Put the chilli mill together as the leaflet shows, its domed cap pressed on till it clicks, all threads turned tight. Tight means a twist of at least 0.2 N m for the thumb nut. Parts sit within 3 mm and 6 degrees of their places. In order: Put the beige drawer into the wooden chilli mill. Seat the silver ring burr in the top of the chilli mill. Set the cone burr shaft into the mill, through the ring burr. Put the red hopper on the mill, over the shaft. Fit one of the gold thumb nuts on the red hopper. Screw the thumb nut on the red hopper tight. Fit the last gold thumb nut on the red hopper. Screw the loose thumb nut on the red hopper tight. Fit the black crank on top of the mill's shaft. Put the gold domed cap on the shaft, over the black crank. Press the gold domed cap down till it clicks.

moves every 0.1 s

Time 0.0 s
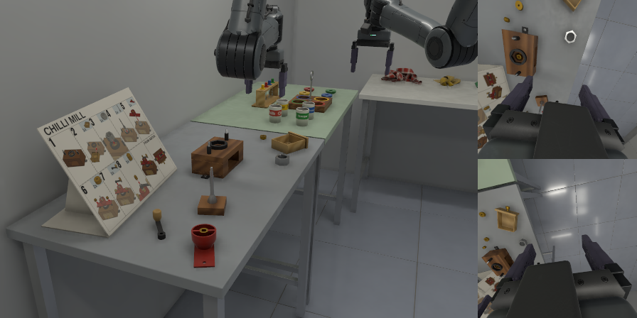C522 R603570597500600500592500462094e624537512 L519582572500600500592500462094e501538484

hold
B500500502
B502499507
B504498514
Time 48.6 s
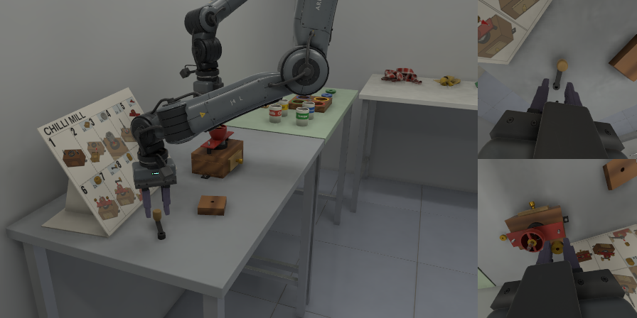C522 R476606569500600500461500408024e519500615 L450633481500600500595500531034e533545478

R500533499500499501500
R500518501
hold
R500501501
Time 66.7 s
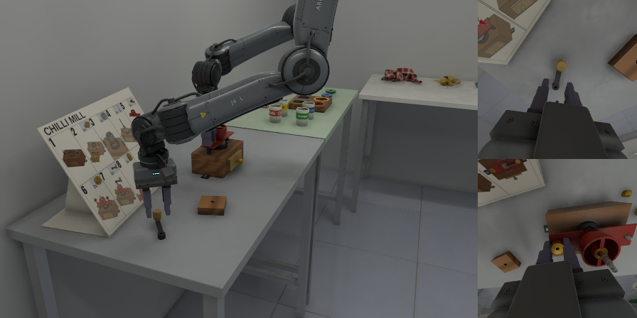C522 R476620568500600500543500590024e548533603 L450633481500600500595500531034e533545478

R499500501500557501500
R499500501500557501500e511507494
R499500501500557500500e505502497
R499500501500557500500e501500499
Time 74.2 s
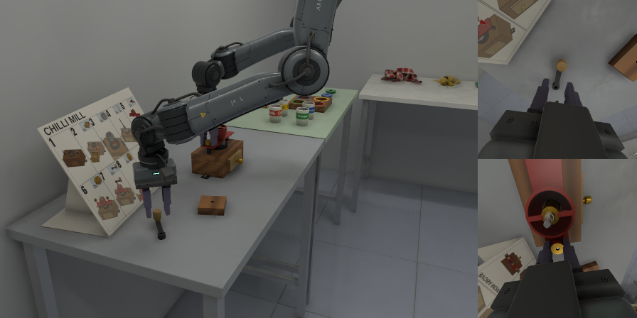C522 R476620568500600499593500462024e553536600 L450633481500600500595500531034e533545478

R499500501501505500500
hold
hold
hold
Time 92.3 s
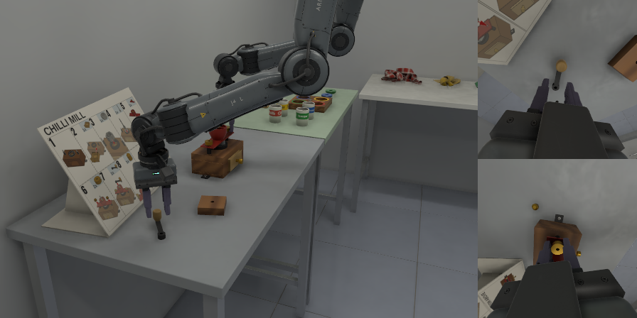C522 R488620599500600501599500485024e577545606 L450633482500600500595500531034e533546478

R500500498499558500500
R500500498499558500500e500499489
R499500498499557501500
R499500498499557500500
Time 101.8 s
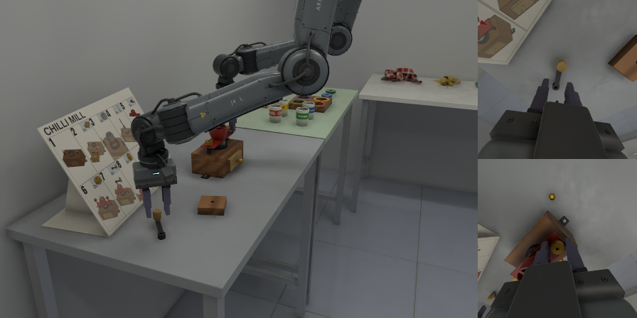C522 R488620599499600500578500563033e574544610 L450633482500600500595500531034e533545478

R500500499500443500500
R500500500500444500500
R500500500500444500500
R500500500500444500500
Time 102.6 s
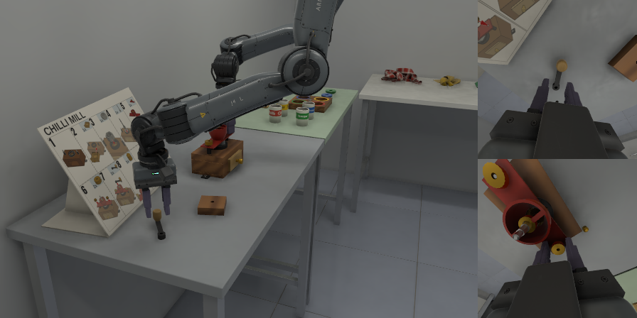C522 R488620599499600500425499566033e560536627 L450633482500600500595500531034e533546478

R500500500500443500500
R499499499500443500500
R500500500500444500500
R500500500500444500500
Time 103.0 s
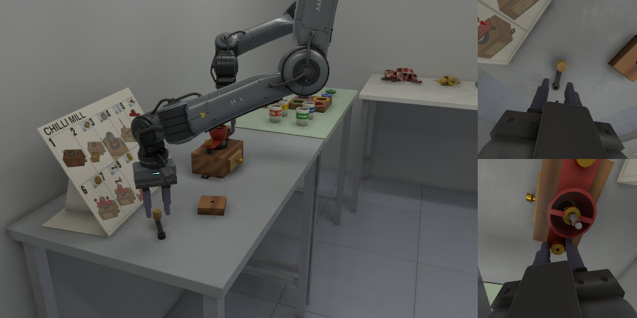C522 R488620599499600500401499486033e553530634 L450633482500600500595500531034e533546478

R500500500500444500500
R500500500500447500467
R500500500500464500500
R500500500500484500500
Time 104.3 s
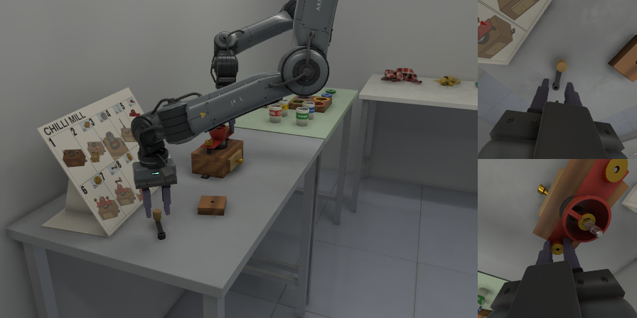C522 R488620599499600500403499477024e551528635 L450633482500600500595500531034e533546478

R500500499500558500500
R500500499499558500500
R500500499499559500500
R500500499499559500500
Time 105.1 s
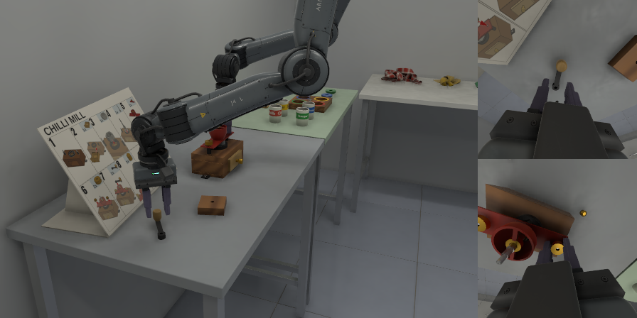C522 R488620599499600500495500600024e566540621 L450633482500600500595500531034e533546478

R500500499499558500500
R500500499499559500500
R500500499499559500500
R500500499498559500500
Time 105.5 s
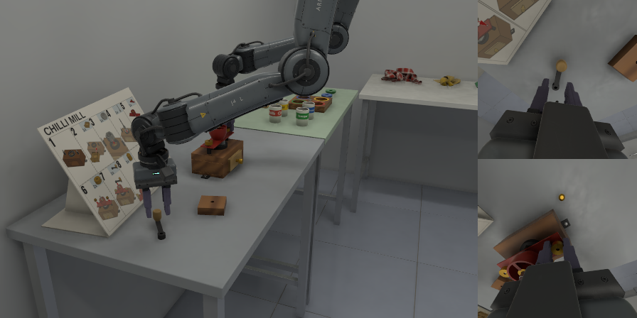C522 R488620599499600501574500568024e573544612 L450633482500600500595500531034e533545478

R500500499498559500500
R500500499499558500500
R500500499499558500500
R500500499499559500500
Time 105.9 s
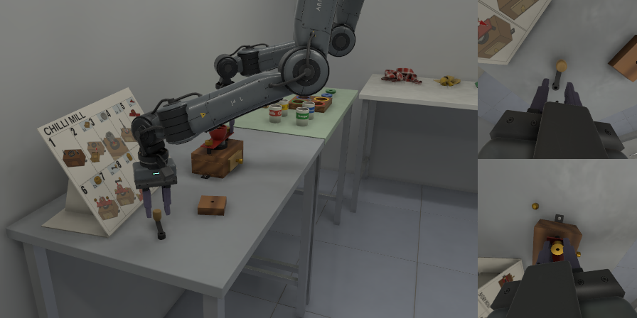C522 R488620599500600500599500487024e577545605 L450633482500600500595500531034e533546478

R500500499499559500500
R500500499499558500500
R500500499499558500500e498499489
R500500499499559500500
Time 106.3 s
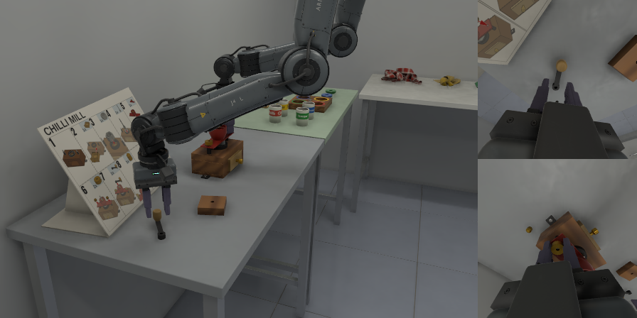C522 R489620599499600500553500415024e577545600 L450633482500600500595500531034e533545478

R500500499499559500500
R500500499499555500510
R500500499499536500509
R500499499499517500500
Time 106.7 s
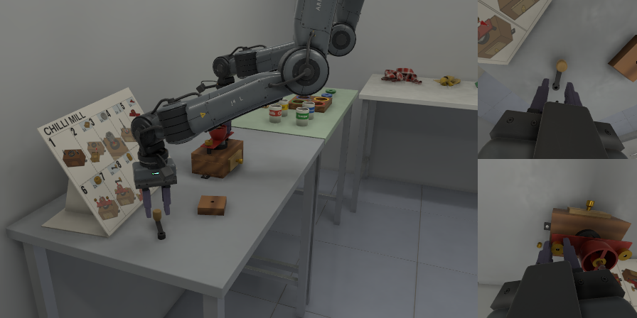C522 R489621599499600500490500400024e574544594 L450633482500600500595500531034e533545478

hold
hold
R500500500500500500500
hold
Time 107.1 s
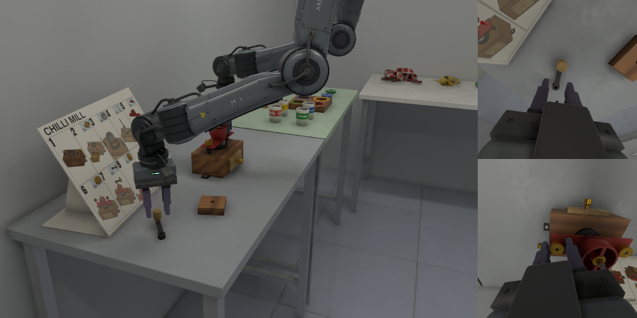C522 R489620599499600500487500401033e574544593 L450633482500600500595500531034e533545478

R500500500
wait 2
R500500500500476500500
R500500500500453500500
R500500501500445500500
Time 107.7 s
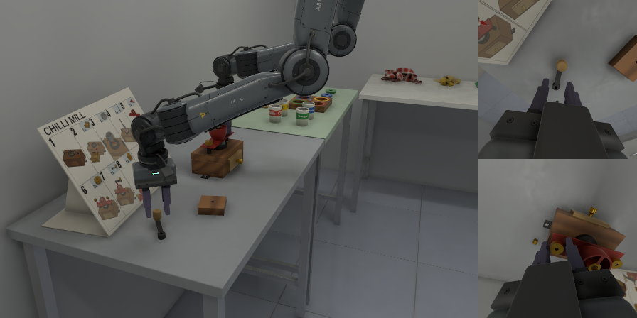C522 R488620599499600500522500403033e575545596 L450633482500600500595500531034e533545478

R500500500500444500500
R500500500500444500500e505502516
R500500500500444500500
R500500501500444500500
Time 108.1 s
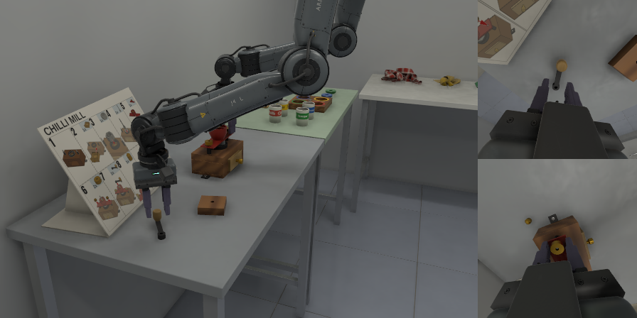C522 R489620599500600500589500454033e577545603 L450633482500600500595500531034e533545478

R500500499500444500500
R500500500500444500500
R499500500499444500500
R500500500499444500500e491497515
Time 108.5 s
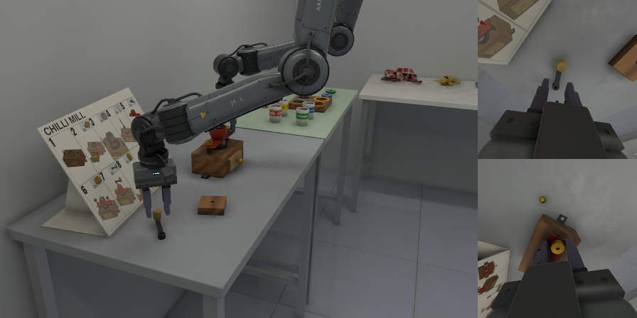C522 R488620599500600500593500537033e576545607 L450633482500600500595500531034e533545478

R500500500500444500500
R500500501500444500500
R500500500500444500500
R500500500500444500500
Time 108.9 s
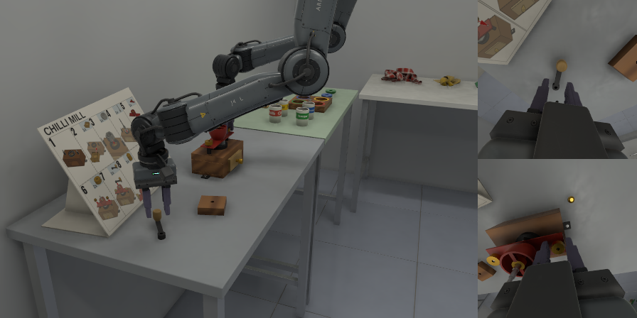C522 R488620599499600500532500595033e570543615 L450633481500600500595500531034e533545478

R500500500500444500500
R500500500500444500500
R500500500500444500500
R500500500500444500500
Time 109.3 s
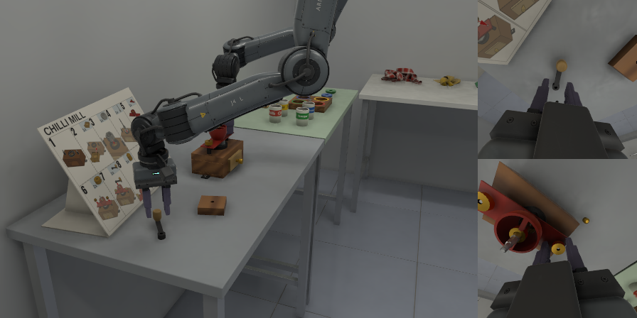C522 R489620599499600500449500586033e563538624 L450633482500600500595500531034e533545478

R499499500500444500500
R500500500501444499500
R500500500501444500500
R500500500500444500500
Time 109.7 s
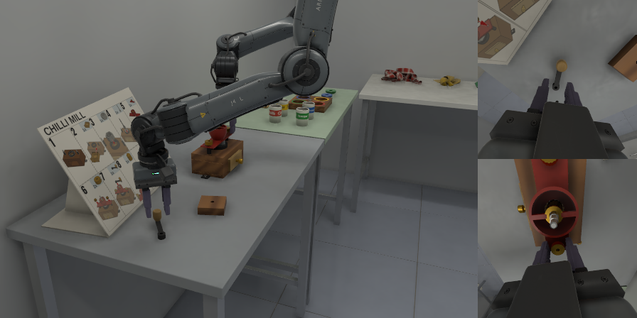C522 R488620599499600500402499518033e555532632 L450633481500600500595500531034e533545478

R500500500500444500500
R500500500500444500500
R500500500500448500467
R500499500500465500500
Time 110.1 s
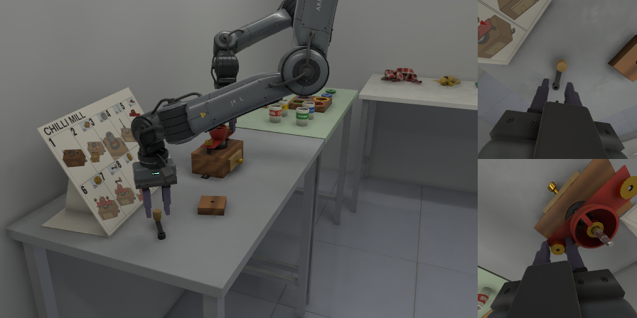C522 R489621599499600500421499439033e549526637 L450633482500600500595500531034e533545478

R500499500500484500500
R500500499500495500500
R500500499500499500500
hold
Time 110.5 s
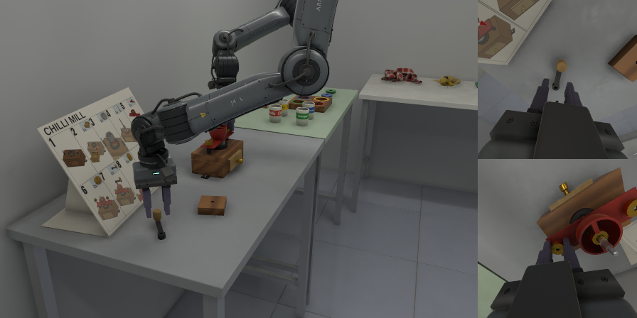C522 R489620599499600500431499428024e548524637 L450633482500600500595500531034e533545478

hold
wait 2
R500500499500524500500
R500500499499549500500
R500500499499558500500
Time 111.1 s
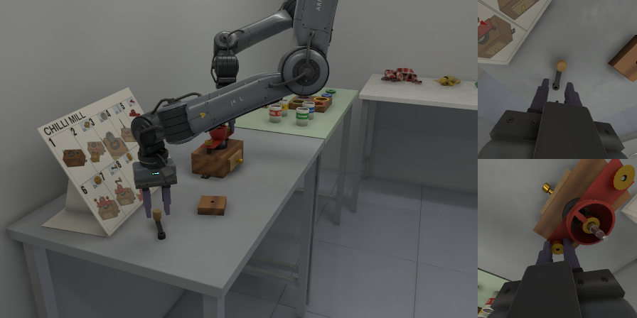C522 R488620599499600500410499456024e550527636 L450633482500600500595500531034e533546478

R500500499499558500500
R500500499499558500500
R500500499499558500500
R500500499499558500500
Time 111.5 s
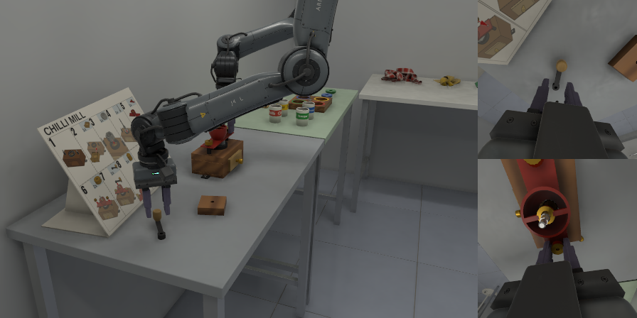C522 R488620599499600500414499550024e557533630 L450633482500600500595500531034e533546478

R500500499499559500500
R500500499499559500500
R500500499499558500500
R500500499499558500500
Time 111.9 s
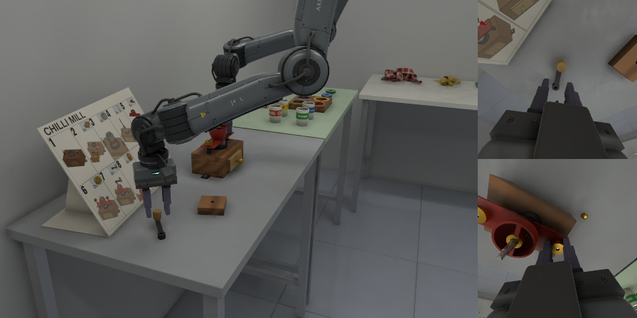C522 R488620599499600500484499599024e564539622 L450633482500600500595500531034e533545478

R500500499499559500500
R500500499499559500500
R500500499499559500500
R500500499498559500500
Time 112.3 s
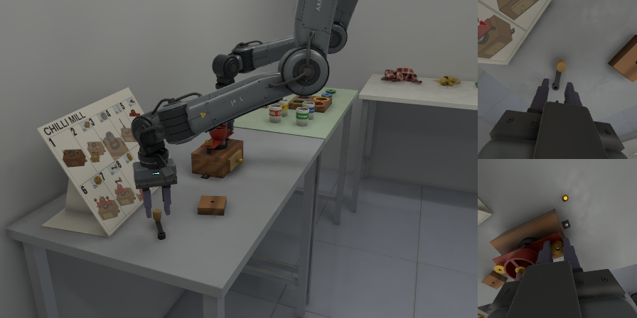C522 R488620599499600501566500575024e572544613 L450633482500600500595500531034e533545478

R500500499498558500500
R500500499499558500500
R500500498499559500500
R500500498499559500500
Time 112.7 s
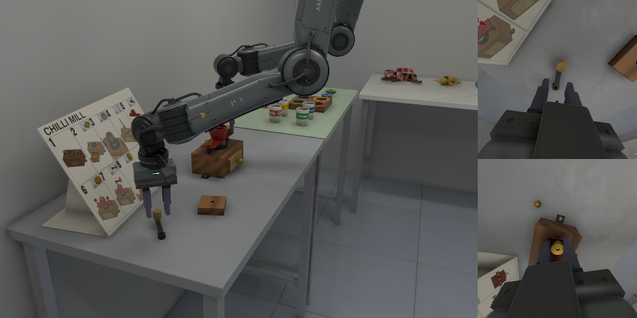C522 R488620599500600500600500497024e576545606 L450633482500600500595500531034e533545478

R500500498499558500500
R500500498499558500500
R500500499499559500500e500499489
R500500499500559500500
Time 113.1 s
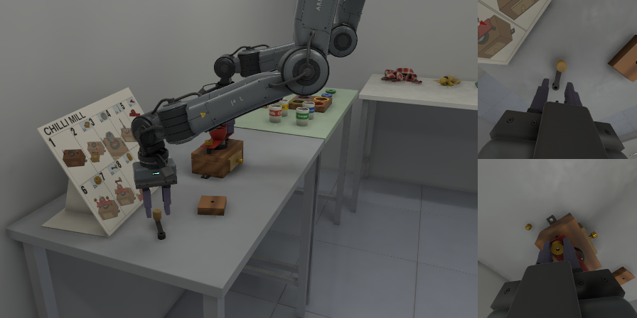C522 R489621599500600500562500421024e577545600 L450633482500600500595500531034e533545478

R500500499500558500500
R499500499499558500500
R499500499499555500510e493497485
R500500499500537500509
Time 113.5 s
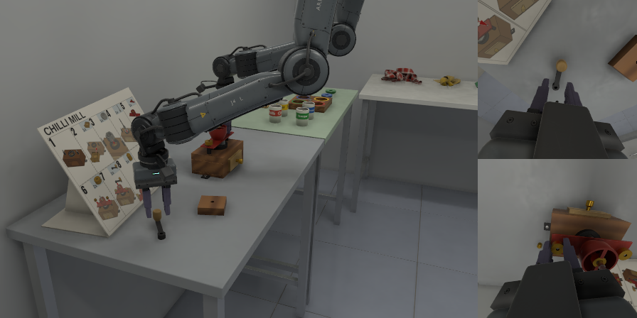C522 R489621599500600500485500401024e574544595 L450633482500600500595500531034e533545478

R500500499500517500500
R500500499499506500500
hold
hold
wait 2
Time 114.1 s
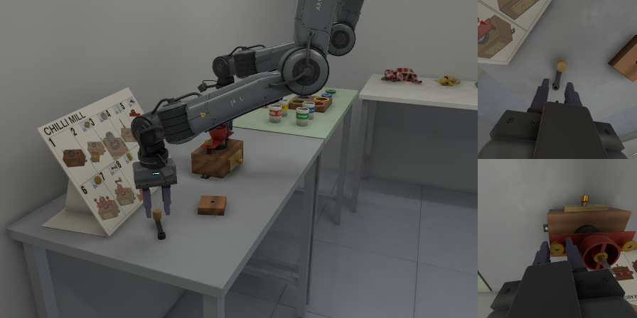C522 R489621599500600499476499403033e574544593 L450633482500600500595500531034e533545478

hold
R500500500501477500500
R500500500501453501500
R500500501500445501500
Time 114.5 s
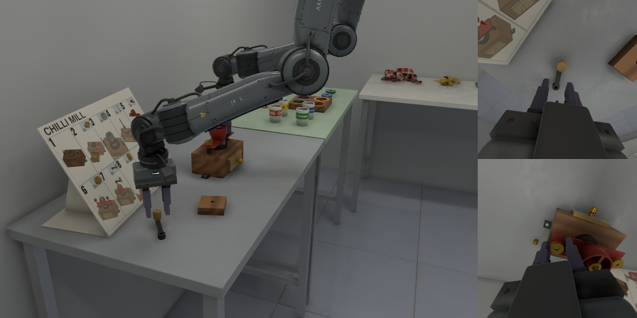C522 R489621599499600500522500402033e575545596 L450633482500600500595500531034e533545478

R500500500500445500500
R499500500500445500500
R500500500500445500500
R500500500500445500500
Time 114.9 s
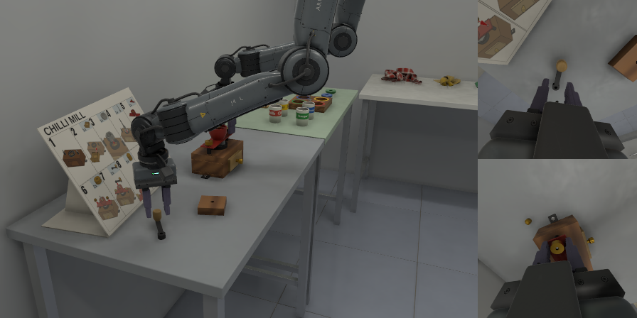C522 R488621599499600500587501451033e577545601 L450633482500600500595500531034e533545478

R500500500500445500500
R500500500500445500500
R500500500500446500500
R500500500500445500500
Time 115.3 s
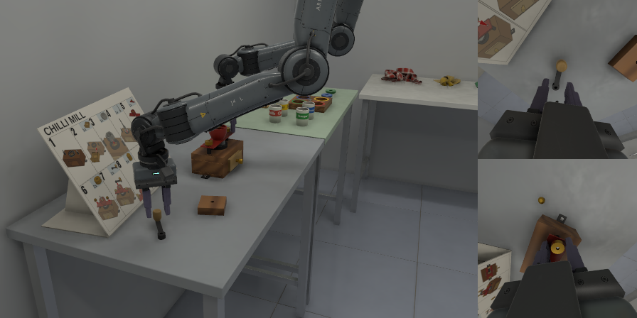C522 R488620599499600500594501533033e576545606 L450633482500600500595500531034e533545478

R500500500500445500500e491497515
R500500500500445500500
R499500500500445500500
R500500500500445500500
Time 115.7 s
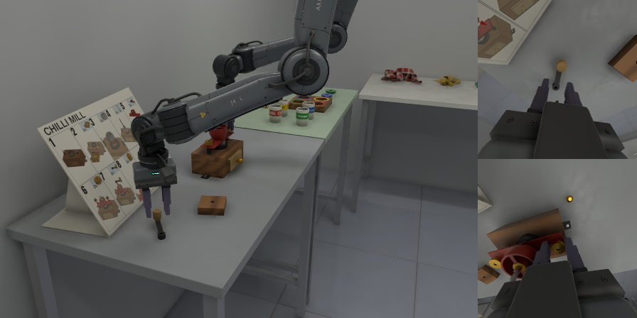C522 R488621599499600500547500588033e572543613 L450633482500600500595500531034e533545478

R500500500500446500500
R500500500500446499500
R500500500500445499500e479488521
R500500500500445500500
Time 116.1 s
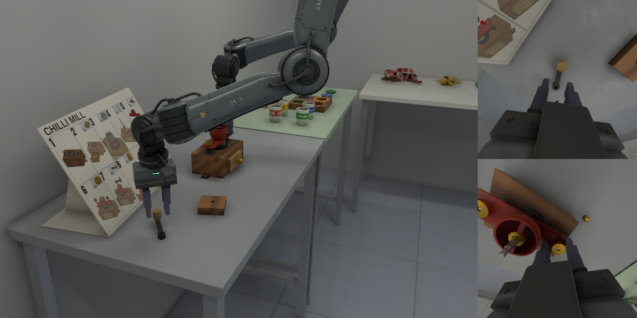C522 R488621599499600500456500590033e565539622 L450633481500600500595500531034e533545478

R500500501500445500500
R500500500500445500500
R500499500500445500500
R500499500500446500500
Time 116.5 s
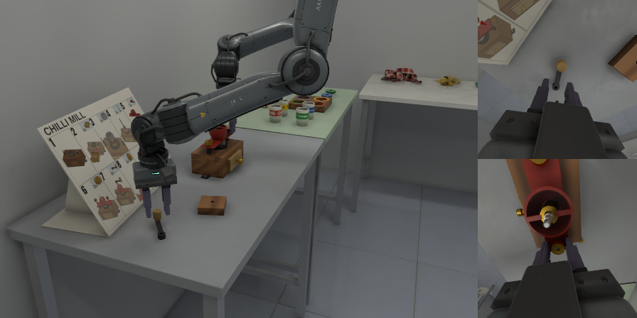C522 R488620599499600500404499527033e557533630 L450633482500600500595500531034e533545478

R500500500501446500500
R500500500501445500500
R500500500500448500467
R500500500500465500500
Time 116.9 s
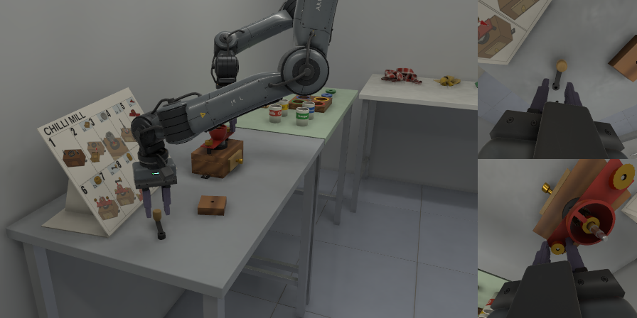C522 R488621599499600500413499451033e550527636 L450633482500600500595500531034e533545478

R500500499500484500500
R500500499500495500500
hold
hold
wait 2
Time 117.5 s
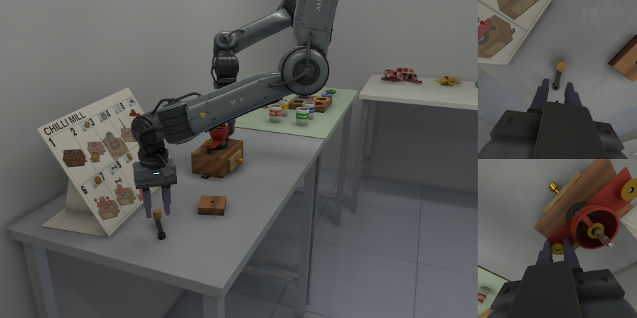C522 R489621599499600500417499444024e549526636 L450633482500600500595500531034e533545478

R500500500499523500500
R500500500499547500500
R500500500500555500500
R500500500500555500500
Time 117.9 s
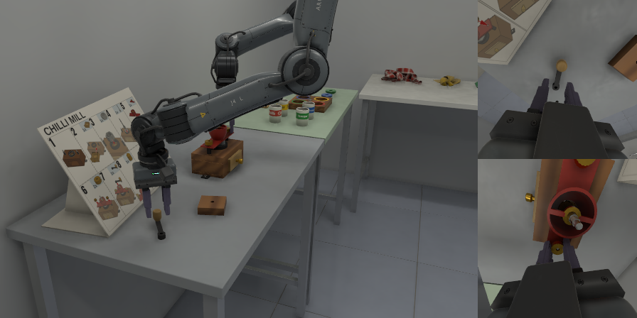C522 R488621599499600500400499497024e553530633 L450633481500600500595500531034e533545478

R500500500499555500500
R500500500499555500500
R500500499499555500500
R500500499499555500500
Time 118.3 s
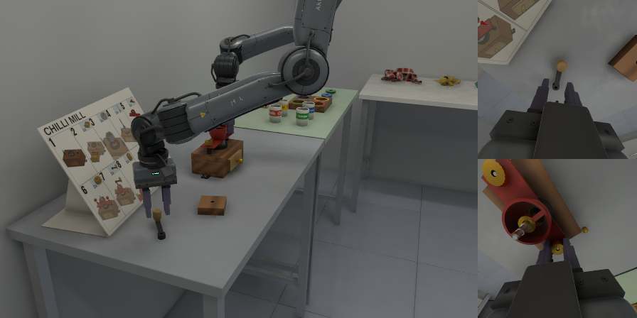C522 R488621599499600500431499572024e560536627 L450633482500600500595500531034e533545478

R500500499499555500500
R500500499499555499500
R501500499499555499500
R501500499499555500500
